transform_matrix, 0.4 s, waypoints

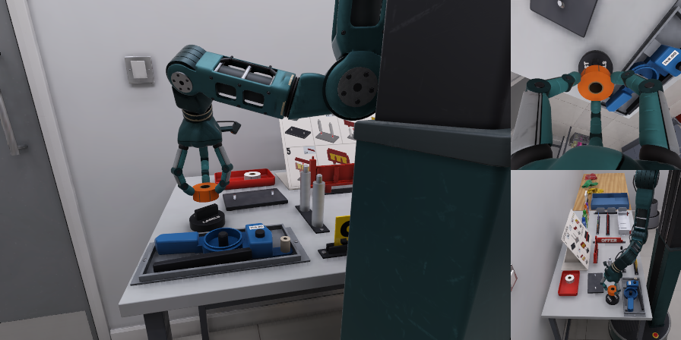R 279 222 97, 1 0 -100, -99 16 -1, 52, tips 0 -35 152, 30 17 152, -30 17 152. Base. Camera -245 265 273, 92 -29 -27, -31 -95 -3
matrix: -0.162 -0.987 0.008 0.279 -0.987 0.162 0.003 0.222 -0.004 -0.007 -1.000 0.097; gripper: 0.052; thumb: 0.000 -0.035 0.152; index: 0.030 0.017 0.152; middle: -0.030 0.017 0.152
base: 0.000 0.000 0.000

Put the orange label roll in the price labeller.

matrix: -0.277 -0.961 0.001 0.179 -0.961 0.277 -0.004 0.208 0.003 -0.002 -1.000 0.090; gripper: 0.037; thumb: 0.000 -0.024 0.150; index: 0.018 0.010 0.148; middle: -0.017 0.010 0.148
base: 0.000 0.000 -0.001
